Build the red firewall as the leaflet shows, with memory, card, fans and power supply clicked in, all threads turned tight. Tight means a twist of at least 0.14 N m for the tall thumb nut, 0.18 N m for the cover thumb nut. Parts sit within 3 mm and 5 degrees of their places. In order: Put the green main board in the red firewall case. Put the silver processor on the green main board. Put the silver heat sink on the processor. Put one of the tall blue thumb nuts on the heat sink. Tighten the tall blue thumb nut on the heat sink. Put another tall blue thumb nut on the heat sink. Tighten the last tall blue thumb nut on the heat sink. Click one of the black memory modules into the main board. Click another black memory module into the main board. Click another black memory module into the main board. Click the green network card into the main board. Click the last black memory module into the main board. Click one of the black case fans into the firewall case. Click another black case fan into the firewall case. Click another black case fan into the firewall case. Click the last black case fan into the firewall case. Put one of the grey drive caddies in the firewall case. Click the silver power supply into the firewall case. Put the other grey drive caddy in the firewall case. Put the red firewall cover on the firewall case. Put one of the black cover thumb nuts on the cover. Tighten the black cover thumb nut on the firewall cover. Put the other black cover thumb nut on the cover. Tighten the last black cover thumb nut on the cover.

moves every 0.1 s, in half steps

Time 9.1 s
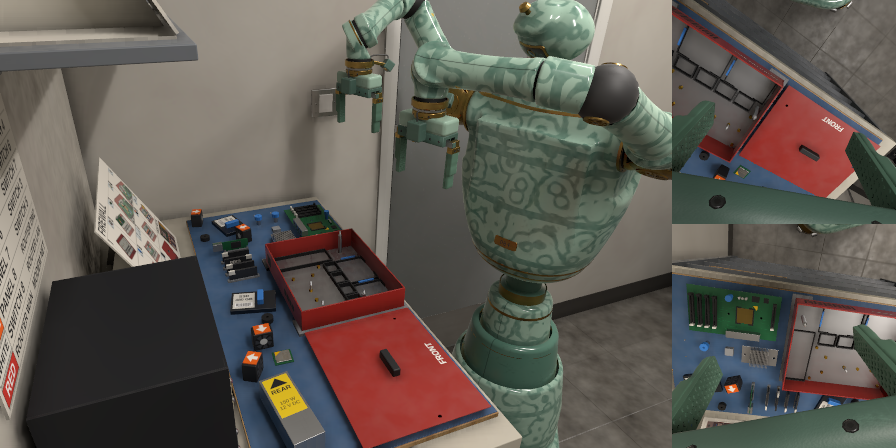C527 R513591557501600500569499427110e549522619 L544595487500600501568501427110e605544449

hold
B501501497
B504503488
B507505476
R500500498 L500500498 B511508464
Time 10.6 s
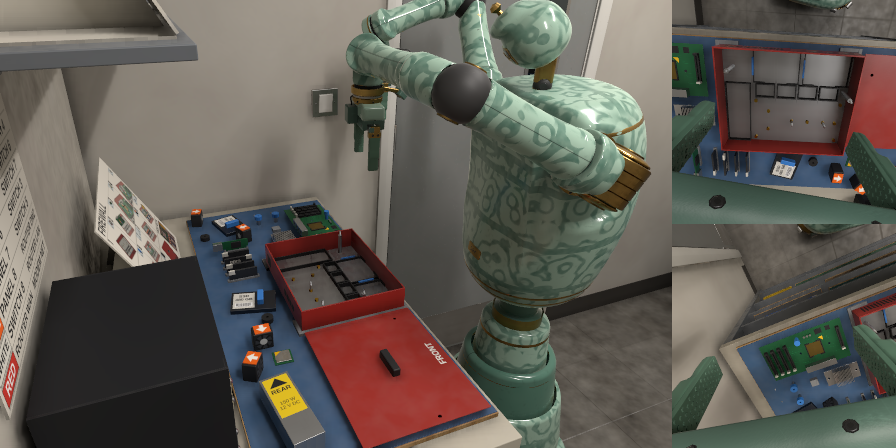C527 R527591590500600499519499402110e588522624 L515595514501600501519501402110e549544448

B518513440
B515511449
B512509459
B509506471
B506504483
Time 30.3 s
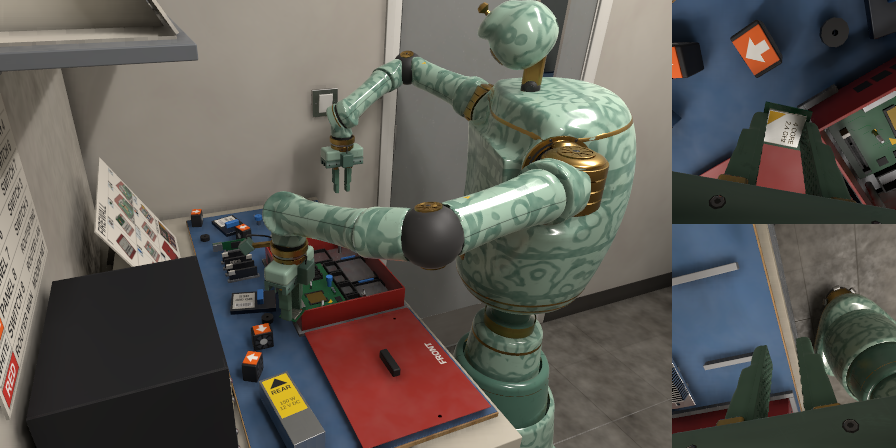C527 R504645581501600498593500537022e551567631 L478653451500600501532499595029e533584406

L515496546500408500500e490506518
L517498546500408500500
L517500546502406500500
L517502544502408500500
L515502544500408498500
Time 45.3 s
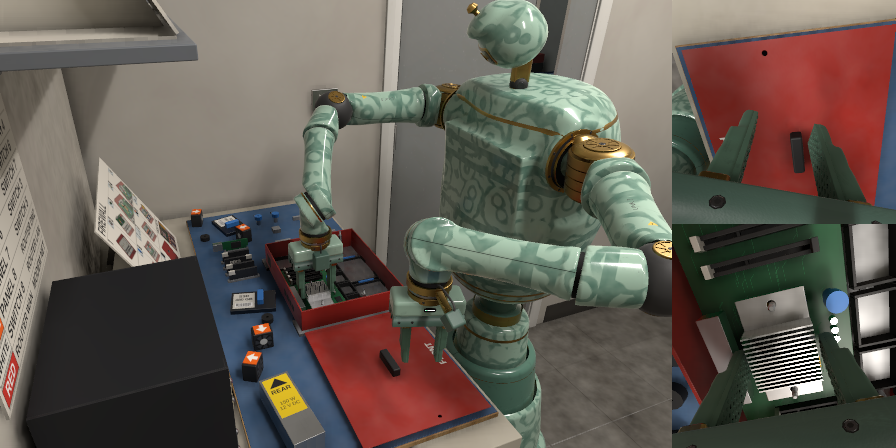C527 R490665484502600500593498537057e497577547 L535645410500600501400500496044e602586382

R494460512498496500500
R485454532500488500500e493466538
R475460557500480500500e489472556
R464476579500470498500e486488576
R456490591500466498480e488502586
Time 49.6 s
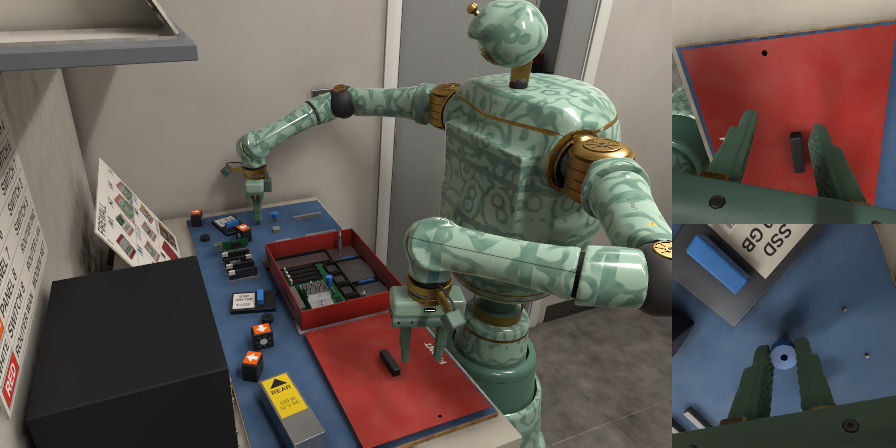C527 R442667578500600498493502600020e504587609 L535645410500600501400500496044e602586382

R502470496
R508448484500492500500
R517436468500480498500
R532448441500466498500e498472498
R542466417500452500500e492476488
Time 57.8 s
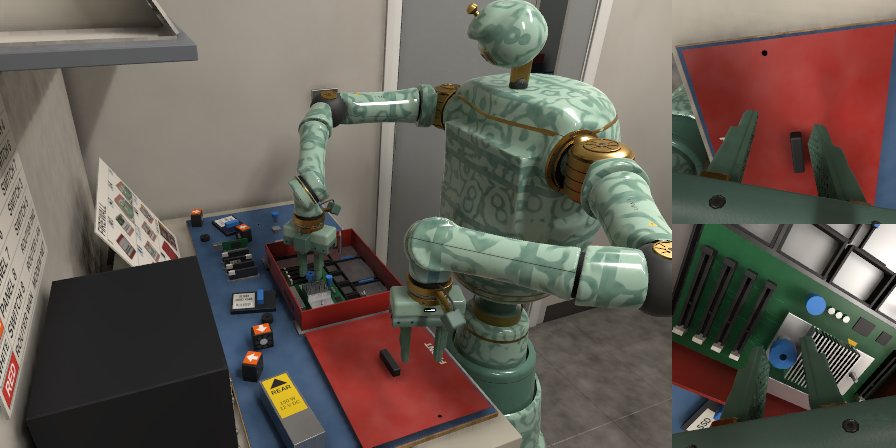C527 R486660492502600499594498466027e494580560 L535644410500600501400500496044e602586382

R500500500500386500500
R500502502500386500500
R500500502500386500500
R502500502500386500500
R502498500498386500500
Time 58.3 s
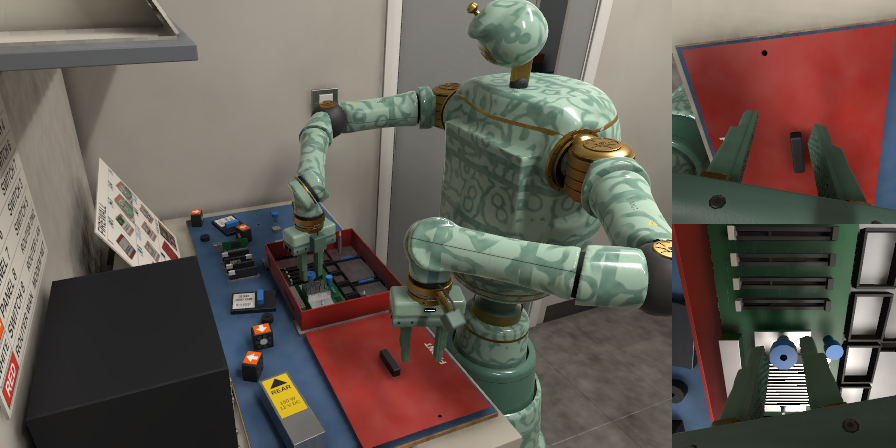C527 R486660493503600499575499566027e494587562 L535645410500600501400500496044e602586382

R500500500498386500500
R500500500500386500500e502516504
R500500502500386502500
R502498500500384502500
R502498500500386500500
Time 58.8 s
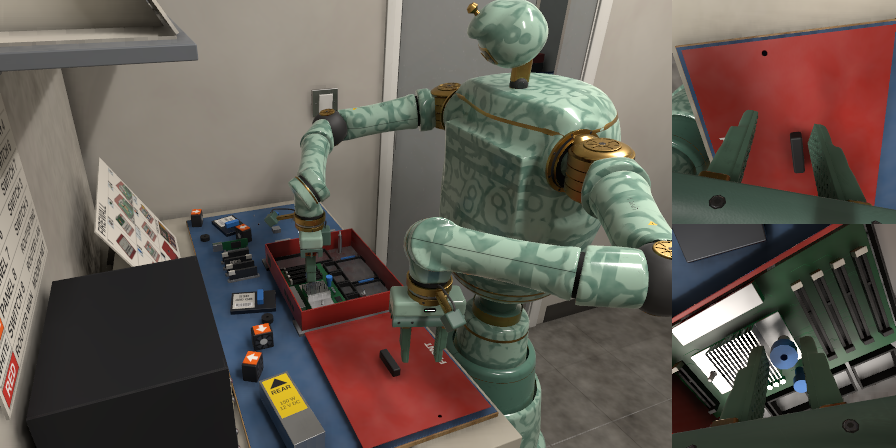C527 R486660493502600499478501598027e495593564 L535645410500600501400500496044e602586382

R502500500500388500500
R500500502500386500500
R500500502500386500500
R500500500500386500500
R500500500498386500500
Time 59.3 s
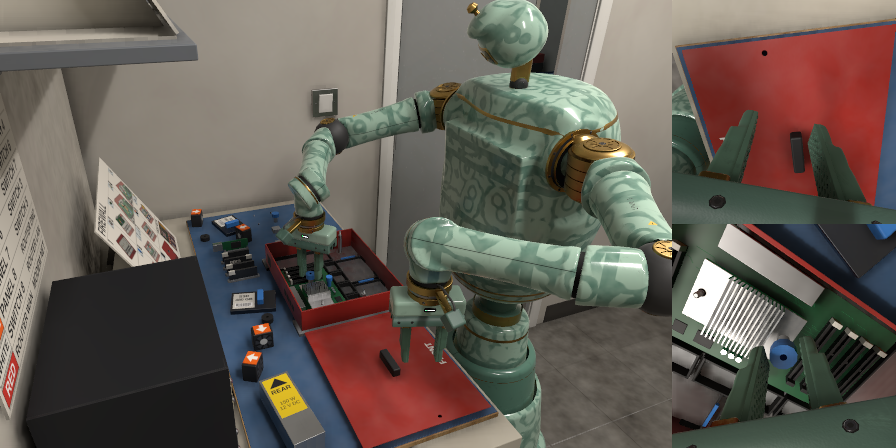C527 R486660493502600499404502528027e496599564 L535645410500600501400500496044e602586382

R502500500498386500500
R500498500500394500500
R500500500500434500500
R502500500500476500500
hold
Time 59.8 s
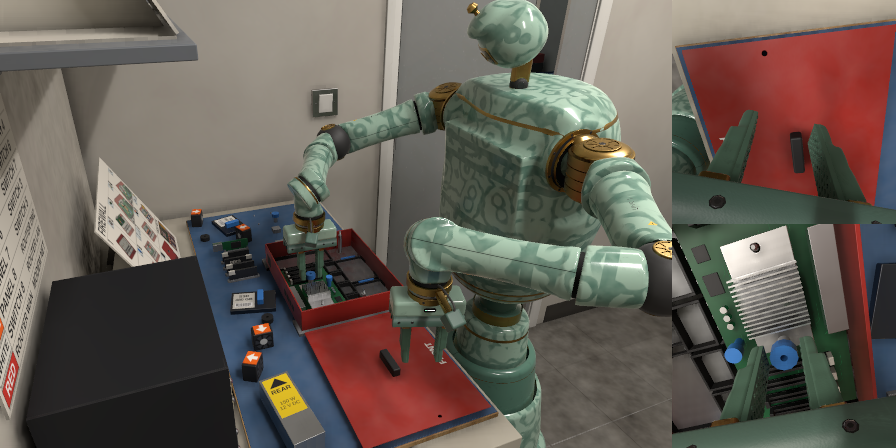C527 R486660493502600499406501467027e497603565 L535645410500600501400500496044e602586382

hold
R500500500500546500473
R500500500500592500500
R500500502500612500500
R500500502500612500500e492474500
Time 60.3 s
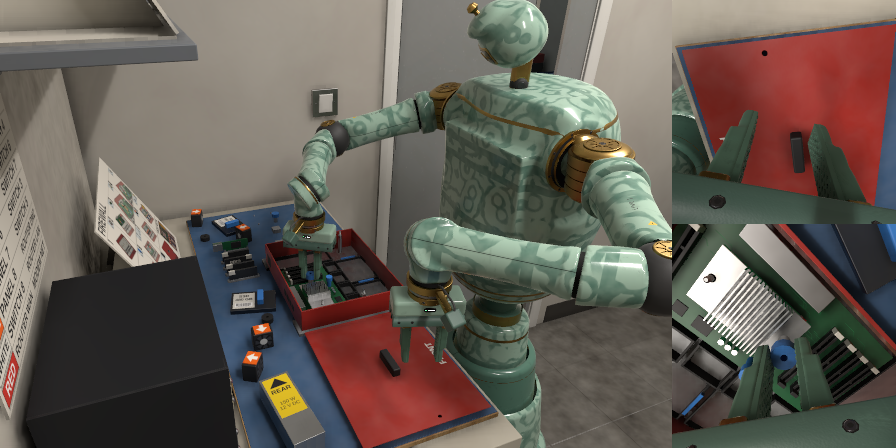C527 R486660493502600498405502531019e496600564 L535645410500600501400500496044e602586382

R500500502500612500500
R500500502500610500500
R502500502502610500500
R502500500502612500500
R502500500500612500500
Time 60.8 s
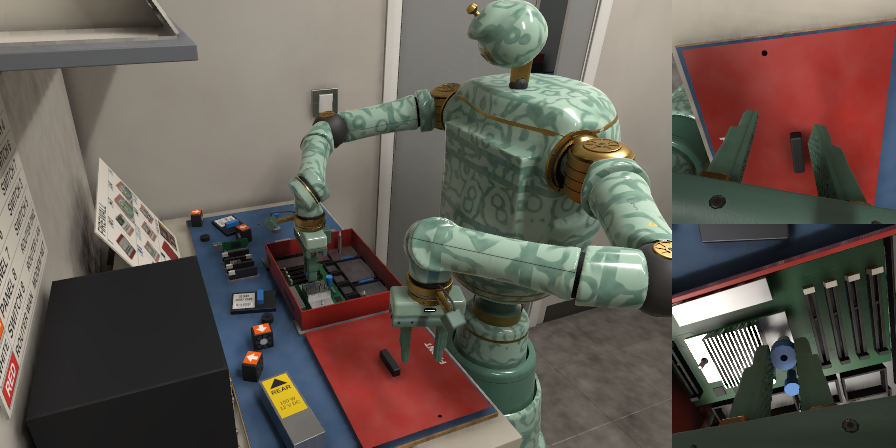C527 R486660493502600499479502598019e495594564 L535645410500600501400500496044e602586382

R502500500500612500500
R502500500500610500500
R502500500500610500500
R502500500500610500500e498472492
R502500500500612498500
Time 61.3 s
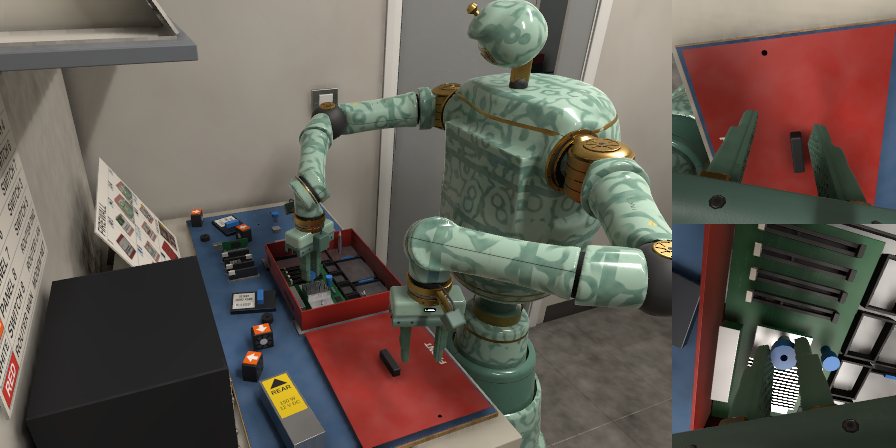C527 R486661493502600499573500568019e494588563 L535645410500600501400500496044e602586382

R502500500500612498500
R502500500500612498500
R500500500500612498500
R500500500500612498500
R500500500500612500500
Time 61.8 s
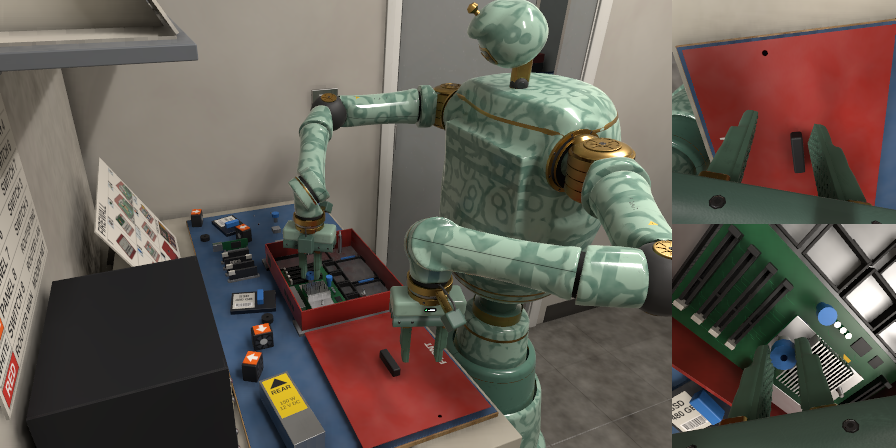C527 R486661493502600499596498471019e494582561 L536645410500600501400500496044e602586382

R500500500500610500500e502468490
R500500500500612500500
R500500500500612500500
R500500500500610500500
R500500500500610500500
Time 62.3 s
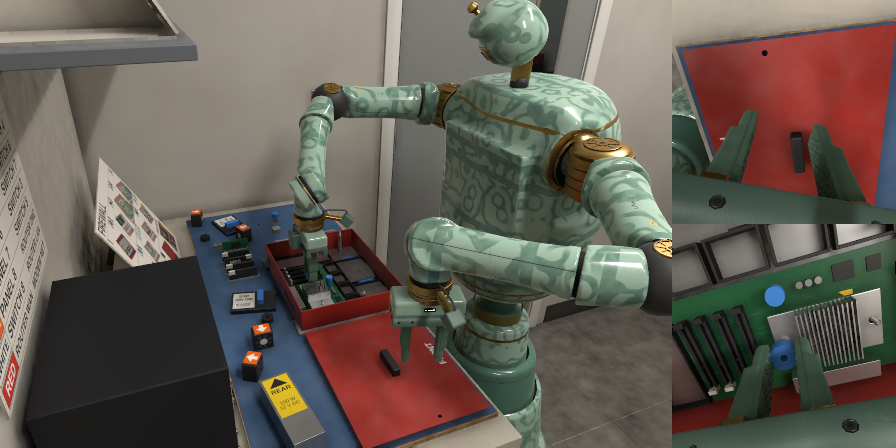C527 R486661493502600499524498403019e495575558 L535645410500600501400500496044e602586382

R500500500498612500500
R500500500498612500500e506466484
R500500500500610500500
R500500500500610500500
R500500500500610500500
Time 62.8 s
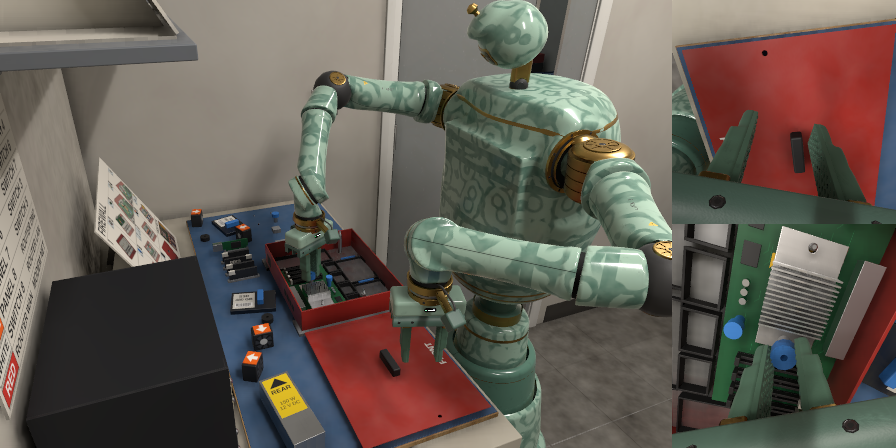C527 R486661493502600498428500430019e497567553 L535645410500600501400500496044e602586382

R500500500500604500500
R500500500500566500500
R500500500500524500500
hold
hold
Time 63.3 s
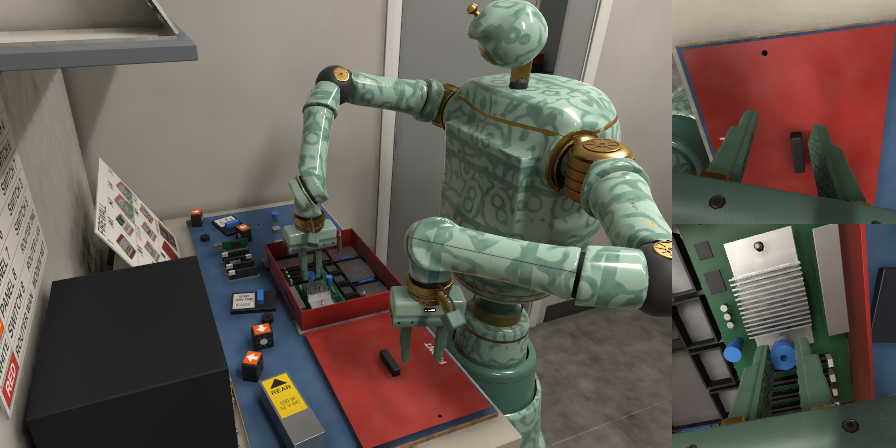C527 R486661493502600498407501464019e498563551 L535645410500600501400500496044e602586382

R500498500500454500510
R500498500500406500508
R500498500500390500500
R502500502500390500500
R502500500500388500500e494524516
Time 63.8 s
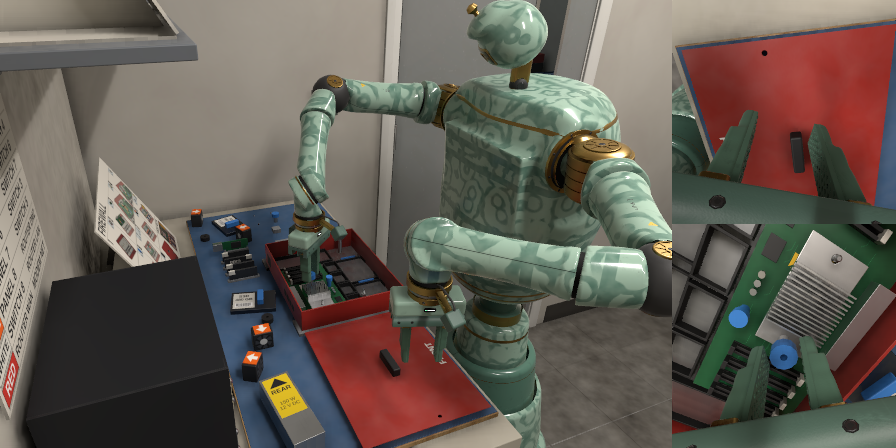C527 R486661493502600498466499406027e496570555 L535645410500600501400500496044e602586382

R500500500500388500500
R500500500500388500500
R502500500500390500500
R502498500500390500500
R502498500500388500500
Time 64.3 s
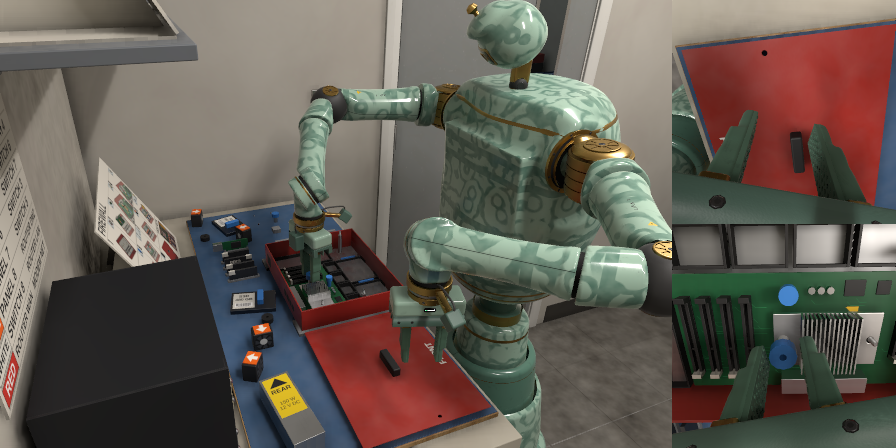C527 R486660493502600499565498424027e494577559 L535645410500600501400500496044e602586382

R500500502500388500500
R500500502500390500500
R500500500500388500500
R502500500500388500500e500518504
R502500500500390500500
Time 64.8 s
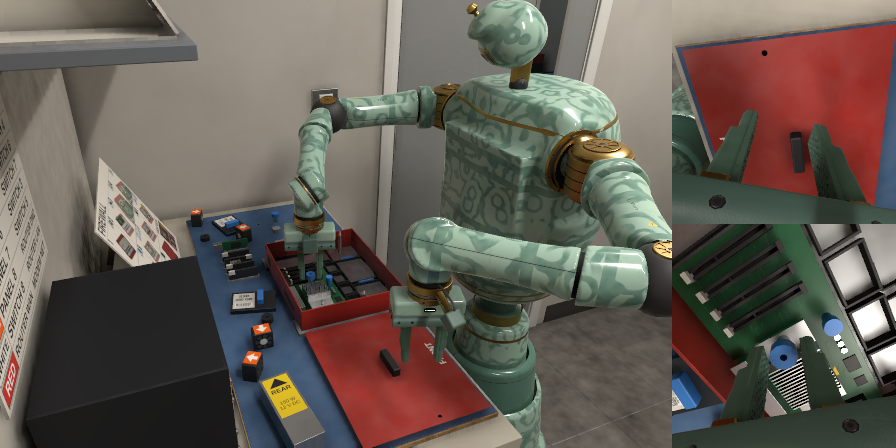C527 R486660493502600499598498517027e494584561 L535645410500600501400500496044e602586382

R500498500500390500500
R500500502500388500500
R502500502498388500500
R502500500498390500500
R500500500500388500500
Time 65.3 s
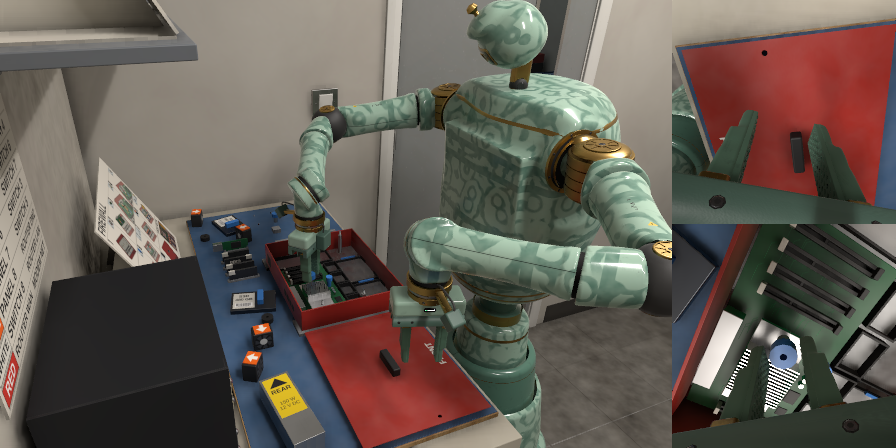C527 R486660493502600499535500594027e494591563 L535645410500600501400500496044e602586382

R500500500500388502500
R502500500500388502500
R502500502500390500500
R500498502500390500500
R500498502500390500500
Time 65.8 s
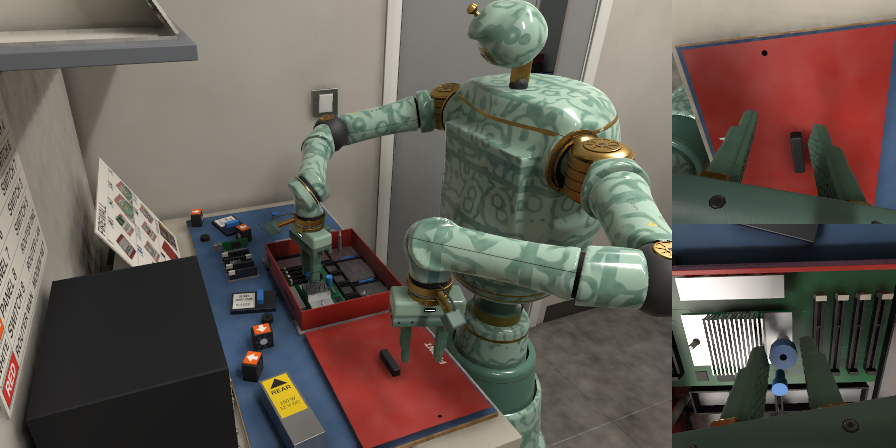C527 R486660493502600499437502577027e495597564 L535645410500600501400500496044e602586382

R500500500500388500500e504514502
R500500500500388500500
R500500500500388500500
R502500500498390500500
R502498500498396500500
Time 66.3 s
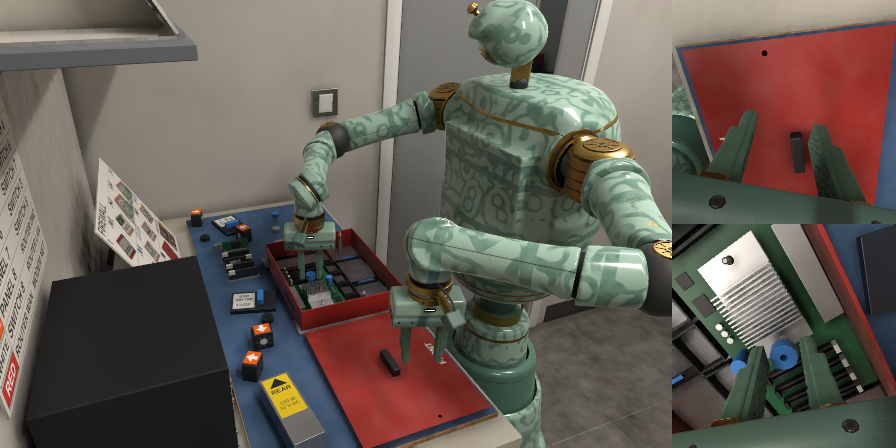C527 R486661493502600498401501485027e497601565 L535645410500600501400500496044e602586382

R500500500500434500500
R500500500
hold
R502498502500500500500
R502498500500508500473
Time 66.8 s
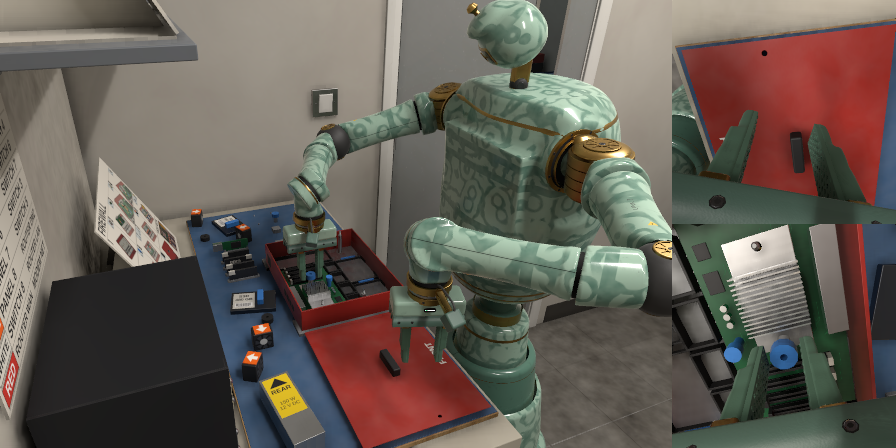C527 R486660493502600498406501466026e497603565 L535645410500600501400500496044e602586382

R500500500500546500500
R500500500500588500500
R500500500500608500500
R500500500500612500500
R500500500500612500500
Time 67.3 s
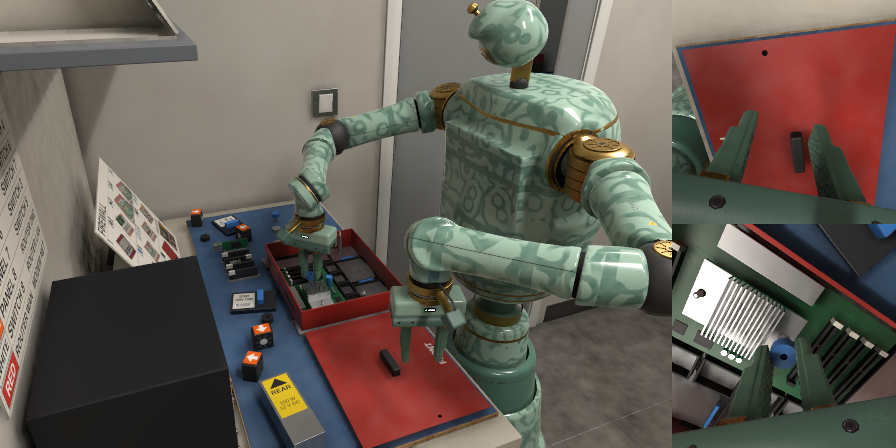C527 R486661493502600499413502548020e496599565 L536645410500600501400500496044e602586382

R500500500500612500500
R500500500500612500500
R500500500500610500500e496476498
R500500500500612500500
R500500500500612500500
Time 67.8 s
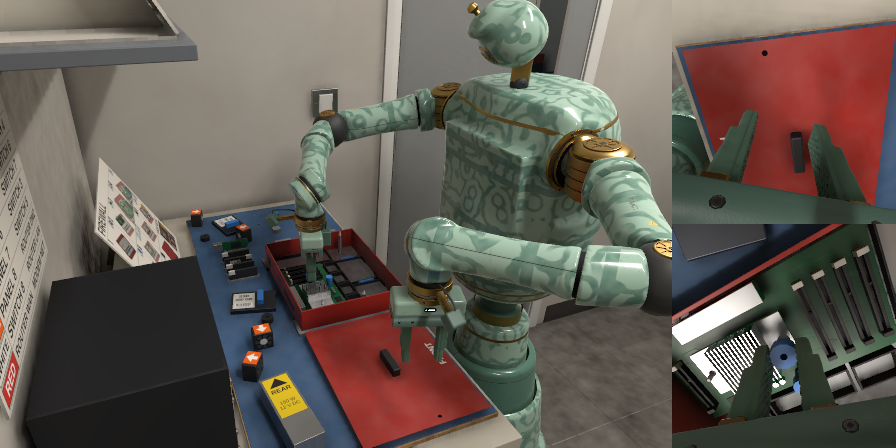C527 R486661493502600499498501600020e495594564 L536645410500600501400500496044e602586382

R500500500500612500500
R500500500500612500500
R500500500500610500500e496474494
R500500500500610500500
R500500500500612500500
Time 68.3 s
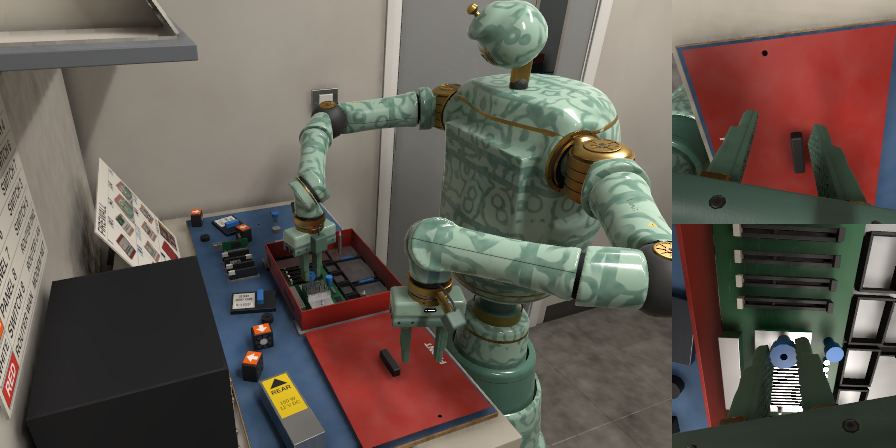C527 R486661493502600499585499552020e494588562 L535645410500600501400500496044e602586382

R500500502500612500500
R500500502500610500500
R500500502500610500500
R500500502500612500500e500474488
R502500502500612500500
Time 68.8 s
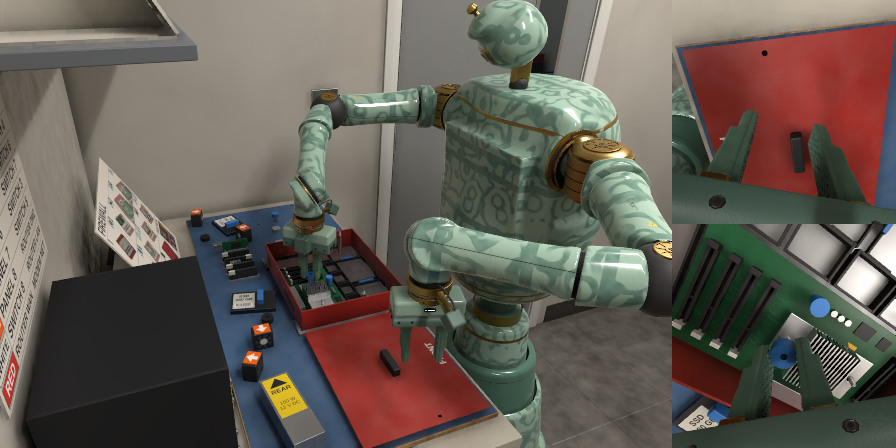C527 R486661492502600499588497453020e494582561 L535645410500600501400500496044e602586381

R502500502500612500500
R502500500500612500500
R502500500500612500500e504470486
R502500500500612500500
R502500500500610500500
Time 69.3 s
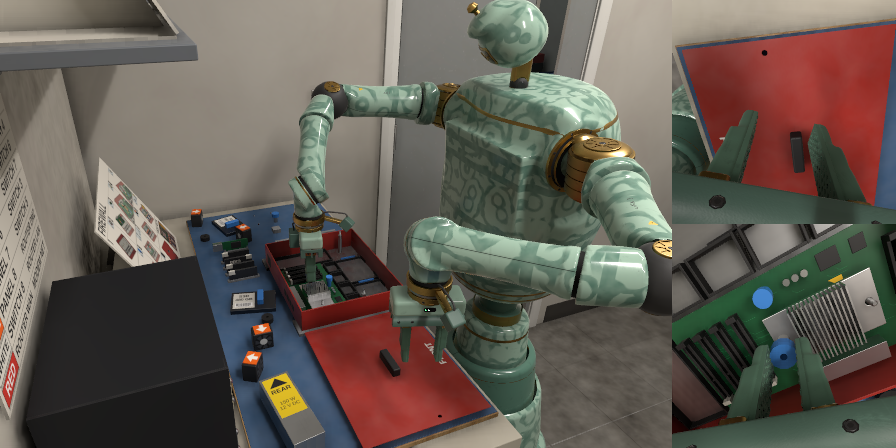C527 R486661493502600498503498400020e495574558 L535645410500600501400500496044e602586382

R502500500500612500500
R502500500500612500500
R502500500500610500500e511464478
R502500500500610500500
R502500500500604500500
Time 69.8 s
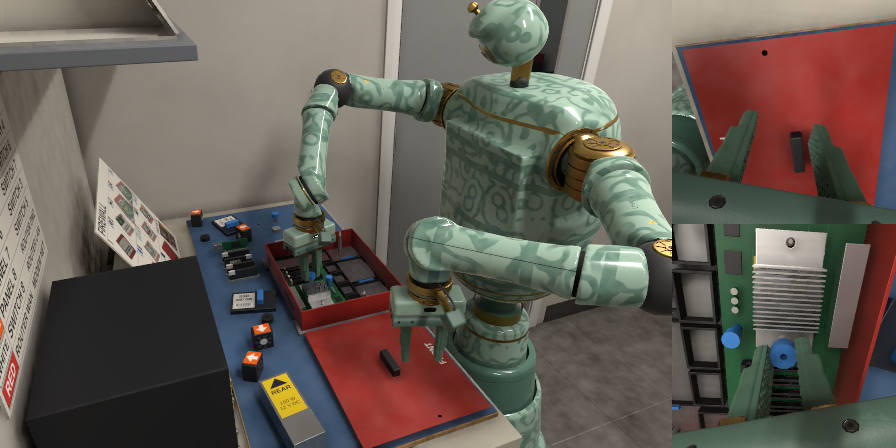C527 R486661493502600498416501446020e497566553 L535645410500600501400500496044e602586382

R502500500500566500500
R502500500500524500500
hold
hold
R502500500500452500510
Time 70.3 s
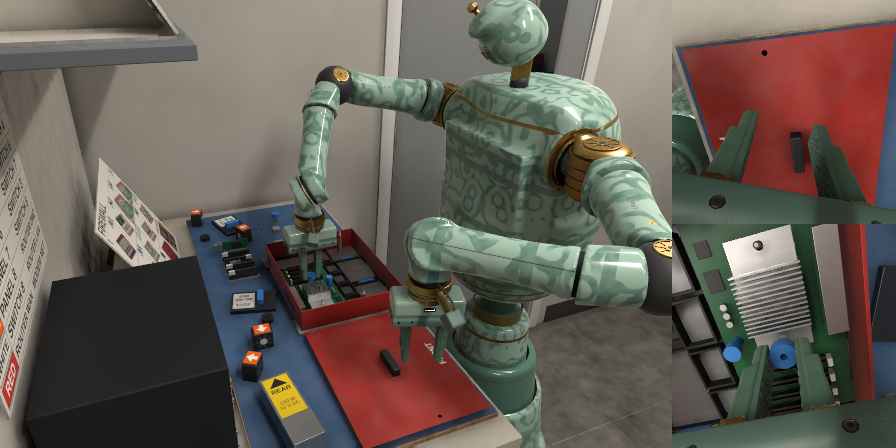C527 R486661493502600499408501461020e498564551 L535645410500600501400500496044e602586382

R502498500500406500507
R500498500500388500500
R498500500500388500500
R500500500500388500500
R500500500500388500500
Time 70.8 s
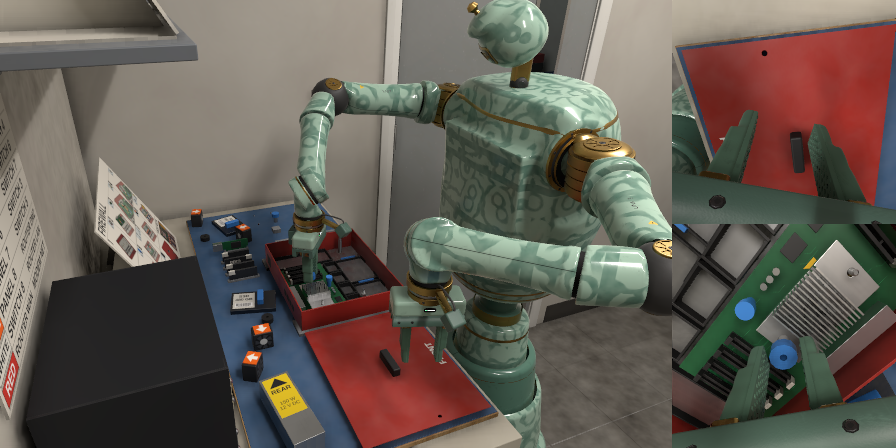C527 R486661493502600499487499401027e495572556 L535645410500600501400500496044e602586382

R502500500500388500500
R500498500500390500500
R500498500500390500500e498520512
R500500502500388500500
R502500500500388500500
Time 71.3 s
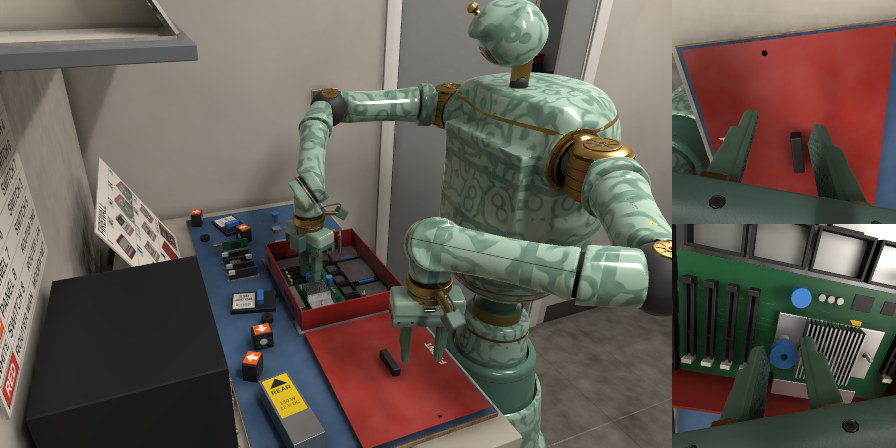C527 R486661493503600499579497439027e494579560 L535645410500600501400500496044e602586382

R502500500500388500500
R502500502500388500500
R500500502500390500500
R500498500500390500500
R502500500500388500500
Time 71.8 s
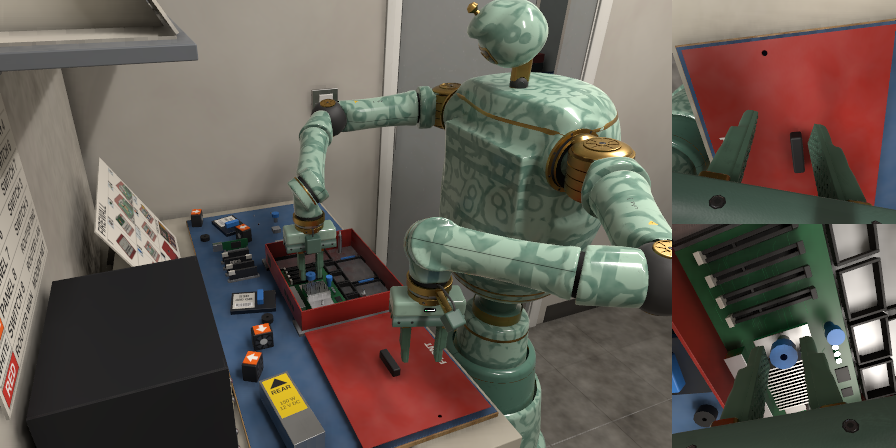C527 R486661493503600499593498537027e494586562 L535645410500600501400500496044e602586382

R500500500498390500500
R500500500498390502500
R502500502500390502500e500514504
R502498502500388500500
R500498500500388500500
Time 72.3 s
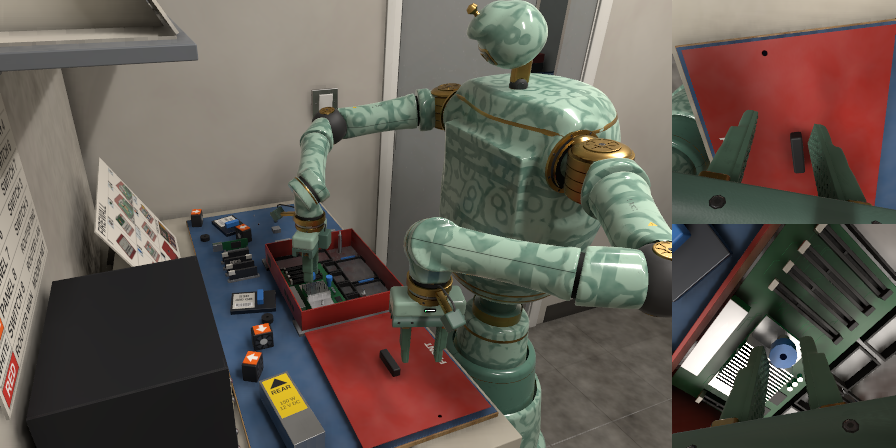C527 R486661493502600499515501599027e495592563 L535645410500600501400500496044e602586382

R500500500500388500500
R500500502500390500500
R500500502500390500500
R502500500500388500500
R502498500498388500500
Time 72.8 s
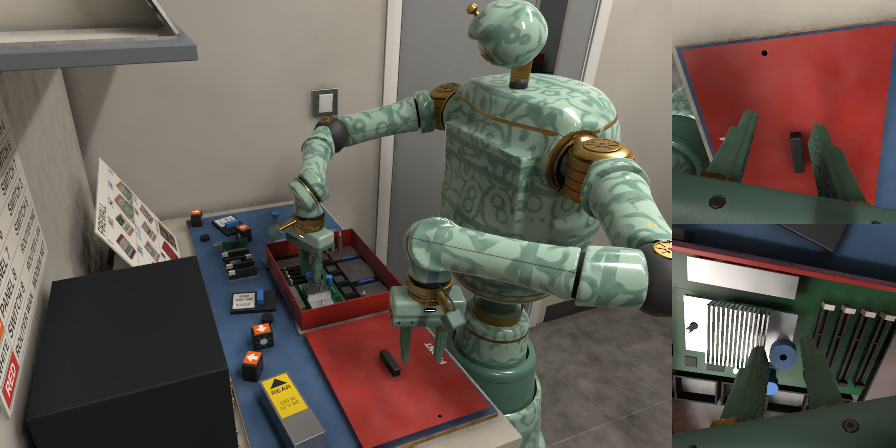C527 R486661493502600499422502563027e496598564 L535645410500600501400500496044e602586382

R500500500498388500500
R500500500500388500500
R500500500500388502500
R502500500500396500500
R500498500500436500500
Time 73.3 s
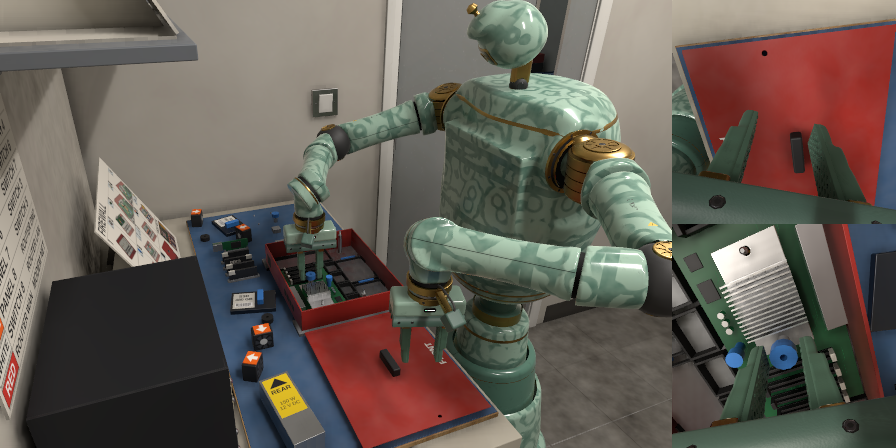C527 R486661493502600499405502470027e497603564 L535645410500600501400500496044e602586382

hold
hold
R502500502
R502500502500500500500
R502500500500508500473
R500500500500546500500
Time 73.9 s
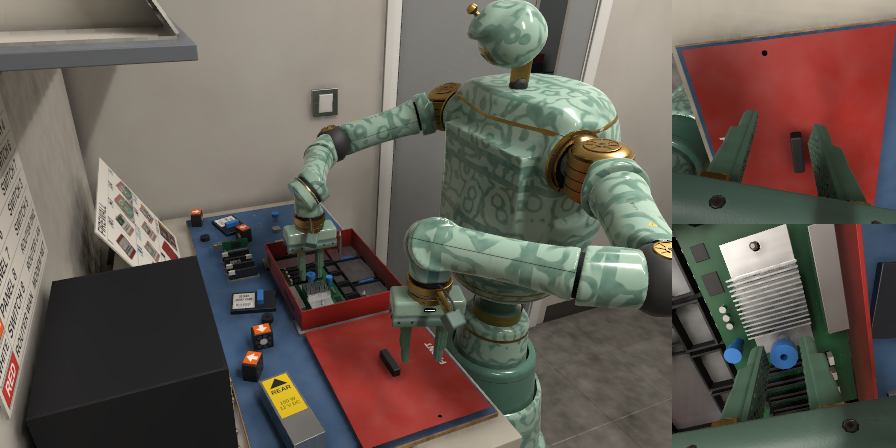C527 R486661493502600499405501469022e497604564 L535645410500600501400500496044e602586382

R500500500500586500500
R500500500500608500500
R500500500500612500500e494474500
R500500500500610500500
R500500500500612500500
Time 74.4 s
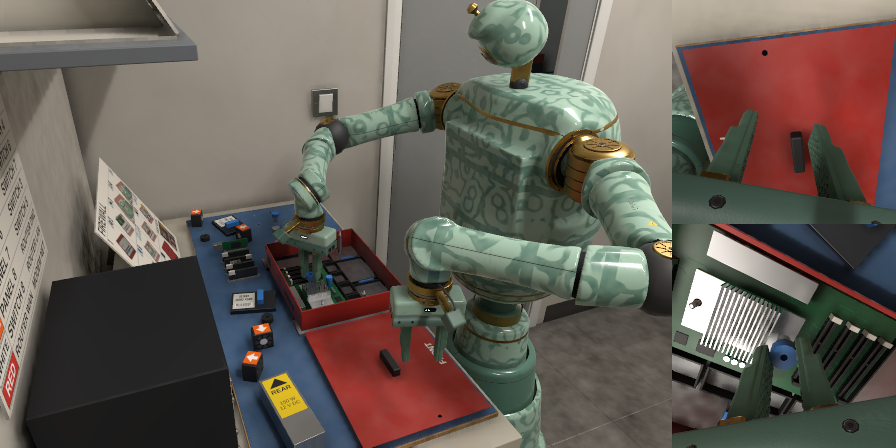C527 R486661493502600499418502558021e496598564 L536645410500600501400500496044e602586382

R500500500500612500500
R500500500500610500500
R500500500500610500500
R500500500500612500500
R500500500500610500500
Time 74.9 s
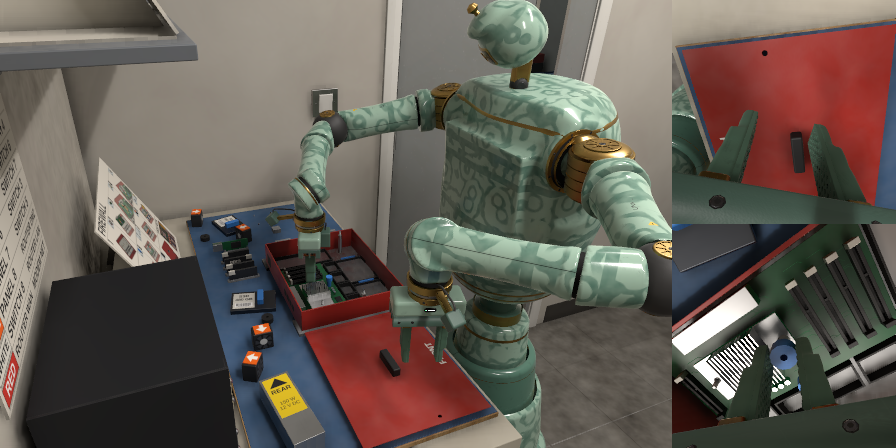C527 R486661493502600499509501600021e495593564 L536645410500600501400500496044e602586382

R500500500500610500500
R500500500500610500500e498472496
R500500500500612500500
R500500500500612500500
R500500500500610500500
